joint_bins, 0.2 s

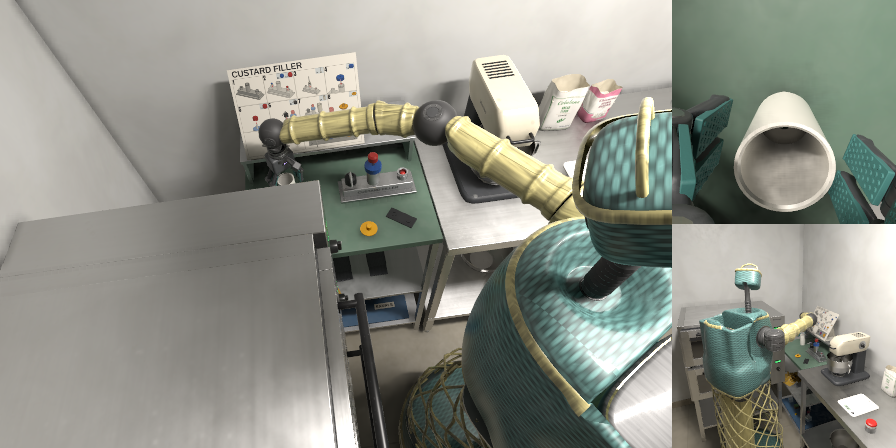R joints 92 -3 69 46 107 77 -134, 934 158 99, 0 0 -100, -2 100 0, 84. Torso joints 778. Base. Camera 18 475 1213, 49 -26 -83, -57 -82 -8

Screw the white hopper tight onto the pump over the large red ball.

128 129 128 131 127 126 129 116 128 128 128 128
